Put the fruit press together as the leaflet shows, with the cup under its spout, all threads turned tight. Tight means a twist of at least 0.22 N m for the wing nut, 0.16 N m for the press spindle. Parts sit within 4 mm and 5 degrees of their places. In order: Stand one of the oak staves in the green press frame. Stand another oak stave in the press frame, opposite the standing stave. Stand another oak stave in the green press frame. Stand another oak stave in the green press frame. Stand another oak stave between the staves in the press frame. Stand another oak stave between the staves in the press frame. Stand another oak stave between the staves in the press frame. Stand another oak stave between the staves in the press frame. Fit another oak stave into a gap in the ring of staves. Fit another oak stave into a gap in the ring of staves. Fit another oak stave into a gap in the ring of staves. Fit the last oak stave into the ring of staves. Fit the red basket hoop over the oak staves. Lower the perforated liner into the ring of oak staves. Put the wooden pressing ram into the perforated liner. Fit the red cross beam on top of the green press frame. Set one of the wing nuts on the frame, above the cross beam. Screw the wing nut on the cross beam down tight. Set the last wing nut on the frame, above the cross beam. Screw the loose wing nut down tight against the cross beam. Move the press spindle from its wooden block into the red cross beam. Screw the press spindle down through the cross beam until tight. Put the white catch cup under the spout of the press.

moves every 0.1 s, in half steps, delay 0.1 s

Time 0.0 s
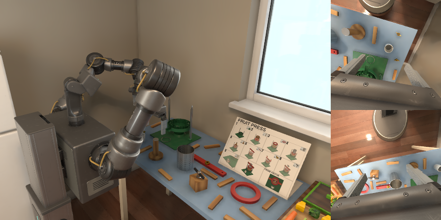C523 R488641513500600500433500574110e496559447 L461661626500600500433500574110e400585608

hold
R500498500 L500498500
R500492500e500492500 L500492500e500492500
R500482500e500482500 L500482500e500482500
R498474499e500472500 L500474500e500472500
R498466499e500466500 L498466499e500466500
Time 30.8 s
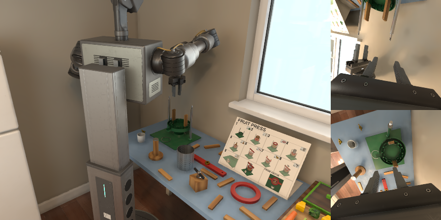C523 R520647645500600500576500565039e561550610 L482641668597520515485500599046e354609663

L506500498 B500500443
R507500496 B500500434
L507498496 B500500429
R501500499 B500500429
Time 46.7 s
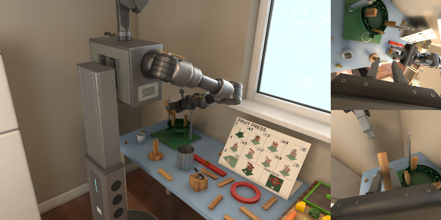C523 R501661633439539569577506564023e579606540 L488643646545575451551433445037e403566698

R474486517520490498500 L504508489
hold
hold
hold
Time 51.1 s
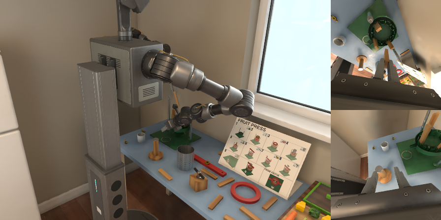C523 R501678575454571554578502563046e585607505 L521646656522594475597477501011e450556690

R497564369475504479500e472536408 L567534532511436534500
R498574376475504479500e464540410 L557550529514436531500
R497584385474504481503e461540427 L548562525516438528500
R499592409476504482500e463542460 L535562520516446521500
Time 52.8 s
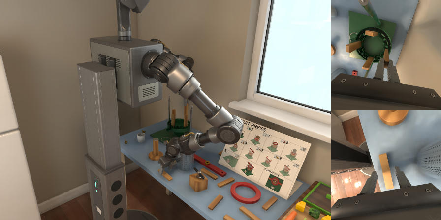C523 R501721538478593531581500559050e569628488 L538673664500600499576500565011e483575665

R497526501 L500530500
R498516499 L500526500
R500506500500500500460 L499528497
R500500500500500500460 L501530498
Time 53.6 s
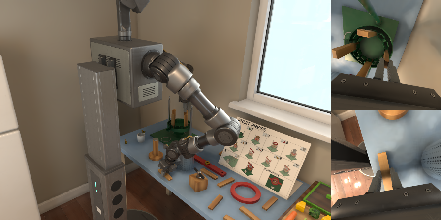C523 R501725538478593531581500559023e567629489 L538683664500600499576500565011e484582662

hold
hold
hold
hold
R500480500 L500502500498500499516
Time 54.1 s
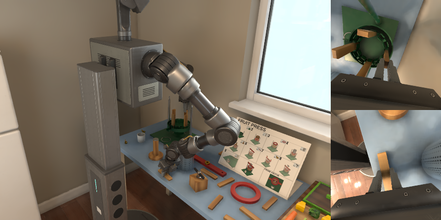C523 R501725538478593531581500559023e567629489 L538683664500600499576500565011e485582662

R502460501
R501442505
R503436511502498504500
R502434520507498508500e529466498 L499500502
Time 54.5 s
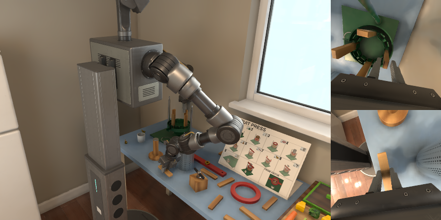C523 R501715539478592531581500559023e571625487 L538684664500600499576501565027e484583662

R503434527512498511500e528462495 L499496502
R503424534515496513500e528458491 L498474499
R507410543519496515500e531450490 L498450496
R510408554521496516500e534448497 L490442490498508496500
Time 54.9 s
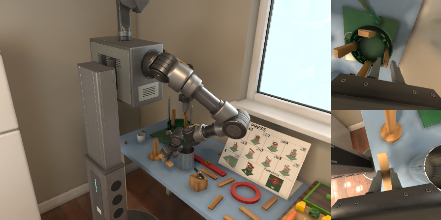C523 R502702545470588538580501561023e575619486 L538681664501600499576500565027e484581663

R512412563521496519500e531450506 L484452479493522492503
R514420572521496519500e529456517 L472456465488542484500
R516428581521496519500e527462525 L462454450483558477504
R518436589522496517500e523470532 L453448441482570471500e417458572
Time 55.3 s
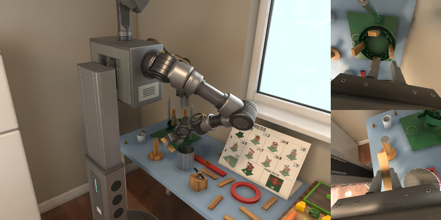C523 R505685558459577549578502563023e581609487 L534671658507599493587497549031e477573672

R520442593521496516500e520474537 L450444434483574465500e414462566
R522448594521498516500e515480539 L447444432488574461500
R524452595521498516500e511486541 L446442430490574457503
R523458596521498516500e510492543 L446442430492574454500
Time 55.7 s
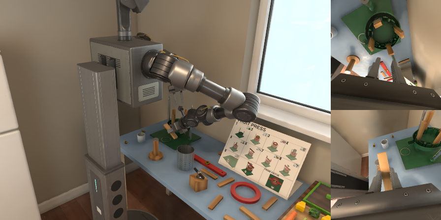C523 R509673579448562559576502565023e586603497 L522658644526593474596473497034e456564688

R525460597521498516500e506496545 L448442431495570453500
R525460600521498516500e503500548 L448442433499566449500
R526460598522498515500e500502548 L453444438500562447500
R523464592520498514500 L460458449502552453500
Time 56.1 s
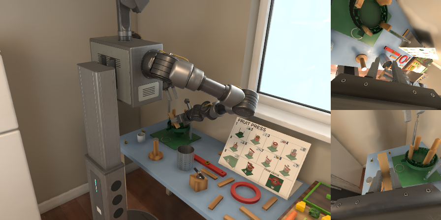C523 R514665598441547566575501567023e587603506 L512647630540581458570443457034e439564694

R522468582518498513500 L474472462503540463503
R518474566514500512500 L490492469501522478500
R514482547511500509500 L502506473
R508490523 L505508480
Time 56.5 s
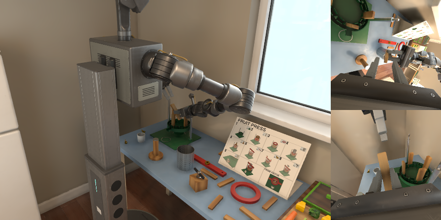C523 R518660611437536569574500567023e586604513 L509643624546574451550433445037e433566696

L503504490
hold
R498500499
hold
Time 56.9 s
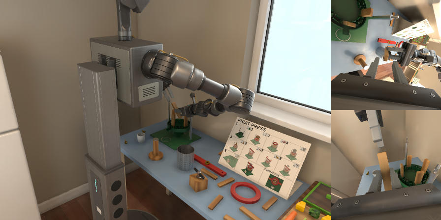C523 R518659613437534570574500567023e586604514 L509644623545574451550433445037e435568696

hold
hold
hold
hold
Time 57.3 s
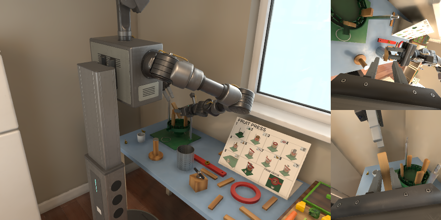C523 R518659613437534569574500567023e586604514 L509644623545574451550433445037e435568696

hold
L509514489
L519528479
L524536475500502500500
L524534479
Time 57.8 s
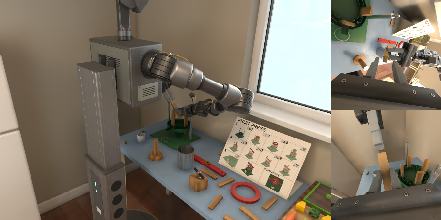C523 R518659613437534569574500567023e586604514 L512648620545574451550433445037e440572694

L514520487
L504508493
hold
L498500499500500500463
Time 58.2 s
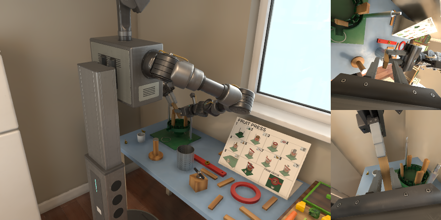C523 R518659613437534569574500567023e586604514 L514651618545574450550433445037e442574693

hold
L500500500
hold
hold
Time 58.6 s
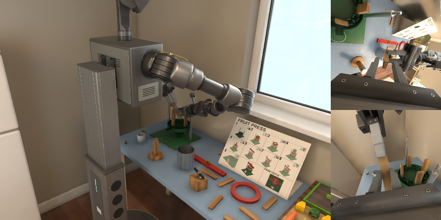C523 R518659613437534569574500567023e586604514 L514652618545574450550433445037e442575693

hold
hold
hold
hold
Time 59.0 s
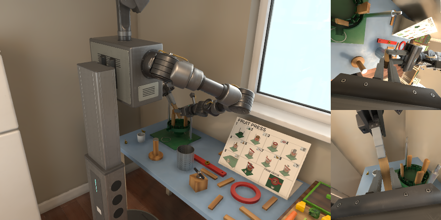C523 R518659613437534569574500567023e586604514 L514652618545574451550433445011e442575693

hold
R500500500500500500523
hold
hold
hold
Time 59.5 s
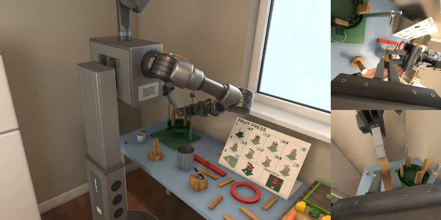C523 R518659613437534570574500567038e586604514 L514652618545574451550433445011e442574693

hold
hold
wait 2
R518492480 L492492514
R536486461499500502500 L486486524499498502500
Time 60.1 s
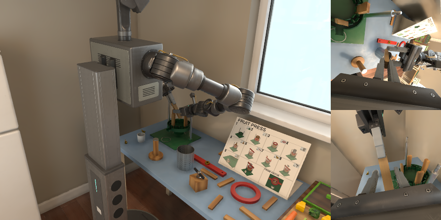C523 R519658612437534569574500568046e586604513 L514651619545574450550433445011e441574693

R549492452492502502500 L486488529501492510500
R551504451483504502500 L493494524502484520500
R569518440471510502500 L498498531504472533500
R587530425462512501500e515448446 L501498542507464541500e543440486
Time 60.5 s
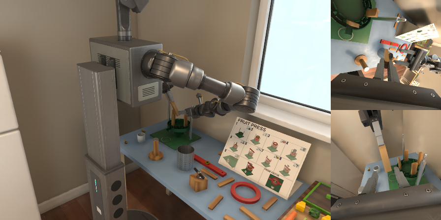C523 R530659602438541568576508564046e589597502 L512650624541580456563440450011e441569694

R602534416457516503500e512444442 L501496551509458544500e550434481
R605536410457518503500e509446445 L500494553512456544500e551438476
R604536408455520502500 L497494554514454540500e550446473
R601538408456522500500 L497494554515452539500
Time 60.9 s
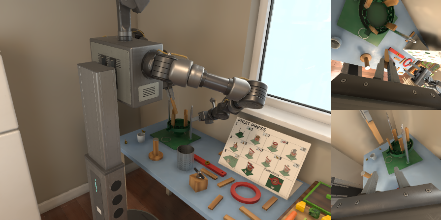C523 R551666584445558560583526550046e591587491 L512649635526592472589466470011e451557690

R596540401454526499500 L499494555517450538500
R587546393455528497500 L500494553519450534500
R574552383454530496500 L498494547521452531500
R560556380455532495500 L498498540522454526500
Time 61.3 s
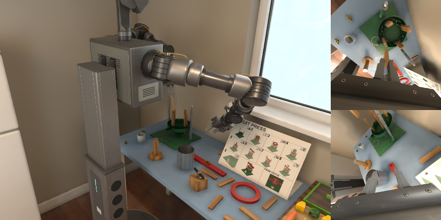C523 R568674564456576549590537523046e589581481 L511647645509599490600491500011e460549683

R541560373456534493500 L499504534517464519500
R523560372458534492503 L498512527511478513500
R504562373459536490500e482498455 L497524517506490506500
R489564371462536490500 L497532510503496502500
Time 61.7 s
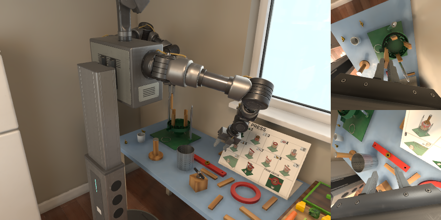C523 R574685541469588535593536494047e587580473 L511649650500600499598500518011e466549680

R476564373465536489500 L500526504
R472562376468534488500
R469562374470534485500
R468562375472534484500
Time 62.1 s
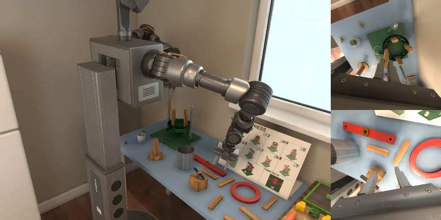C523 R569699513484597517589521461049e581583462 L511653651500600500598500519011e467552679

R469558381475536483500
R472556389477534484500
R479550412480528486500
R486546436485520489500e489530496
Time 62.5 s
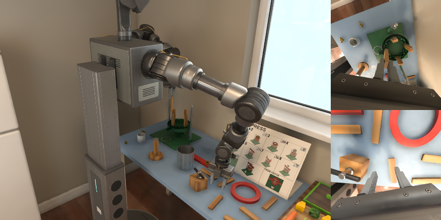C523 R564711491497600503579504439049e577587457 L511653651500600500598500519011e467552679

R492550465492510493500e490536501
R495552481
R499536495
hold
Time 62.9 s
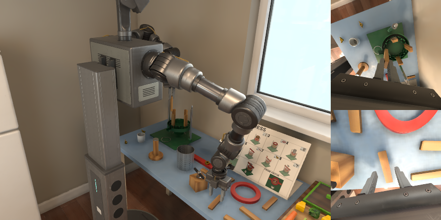C523 R563720486500600500576500436049e576594459 L511653651500600500598500519011e467552679

hold
hold
hold
R500512500 L498524499497500501500
R500524500 L498550499
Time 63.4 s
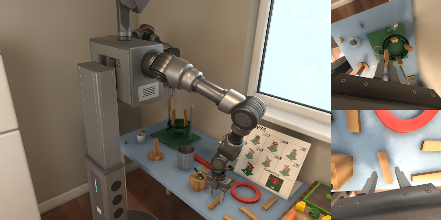C523 R563720486500600500577500436049e576594459 L511653651500600500598500519011e467552679

R499530502 L498574499497498501500e509550501
R499526502 L502580501e515552495
R498516499 L500580500
L500568500
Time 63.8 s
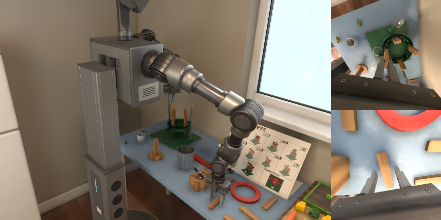C523 R563725486500600500577500436049e576598462 L511666651499600498598501519011e469561679

L498552499
L500534500
L498528499
R500500500500500500460 L500528500
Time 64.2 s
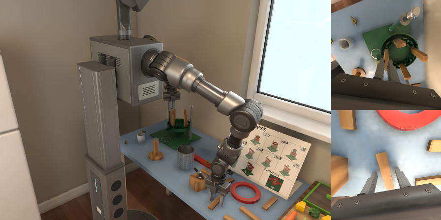C523 R562726486500600500577500436049e576598462 L511677651500600498598501519011e471570678

R500500500500500500460 L500530500
R500500500500500500460 L500530500
R500500500500500500460 L500520500
R500500500500500500468 L498508499
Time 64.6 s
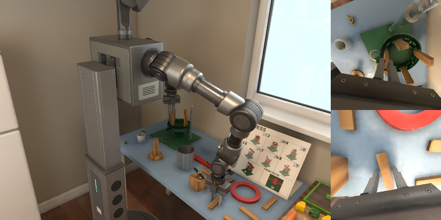C523 R562726486500600500577500436024e576598462 L511683651500600499598501519011e471575677

hold
hold
hold
hold
hold
